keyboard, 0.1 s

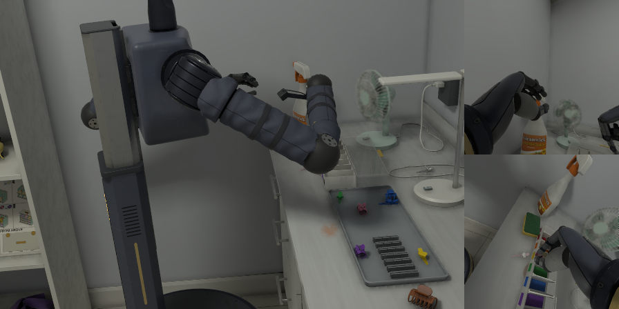R 197 648 1587, -4 100 -1, 14 1 99, 0, tips 16 37 124, 16 56 126, 6 44 68, -10 41 61, -21 40 55. L 28 521 1758, 98 13 -16, -20 86 -48, 15, tips 15 -32 124, 21 -62 125, 4 -62 125, -13 -62 121, -28 -64 109. Base. Camera 753, -3 39 92, 100 8 0

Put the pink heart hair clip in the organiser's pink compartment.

R> d1 r2 w24 q1 j2 thumb -1 2 0 index 1 -1 0 little -1 0 -2
